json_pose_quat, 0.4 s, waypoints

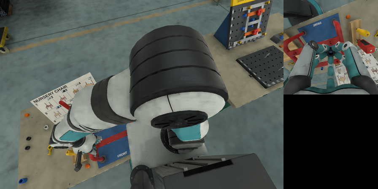R 122 408 326, 0 0 -100, 88 48 0, 23, tips 0 -20 144, 18 -6 144, 11 16 144, -12 16 144, -18 -7 144. Base. Head -12 62. Camera 3 176 990, 46 -10 -88, -21 -98 0
{"arm": {"position": [0.122, 0.408, 0.326], "rotation": [0.003, -0.508, -0.861, 0.000], "gripper": 0.023, "thumb": [0.000, -0.020, 0.144], "index": [0.018, -0.006, 0.144], "middle": [0.011, 0.016, 0.144], "ring": [-0.012, 0.016, 0.144], "little": [-0.018, -0.007, 0.144]}, "base": [0.000, 0.000, 0.000], "head": [-0.210, 1.082]}

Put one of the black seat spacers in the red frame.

{"arm": {"position": [0.126, 0.409, 0.286], "rotation": [0.059, -0.507, -0.859, 0.051], "gripper": 0.008, "thumb": [0.000, -0.016, 0.142], "index": [0.008, -0.003, 0.139], "middle": [0.005, 0.007, 0.139], "ring": [-0.006, 0.010, 0.139], "little": [-0.009, -0.003, 0.139]}, "head": [-0.192, 1.081]}
